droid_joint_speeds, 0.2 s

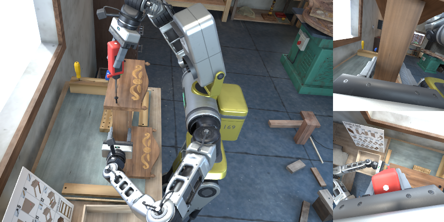R joints 143 2 -85 61 -56 101 -140, 374 58 629, 31 18 -93, 48 -88 -1, 42. L joints 77 64 -104 117 9 38 58, 352 57 297, -2 -100 0, -100 2 0, 60. Torso joints 466. Base. Camera 282 883 1166, -9 -74 -67, -99 2 11

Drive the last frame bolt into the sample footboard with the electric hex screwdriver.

[0.00, 0.00, 0.00, 0.00, 0.00, 0.00, 0.00, 0.71, 0.00, 0.00, 0.00, 0.00, 0.00, 0.00, 0.00, 0.55, 0.000, 0.000, 0.000, 0.00]
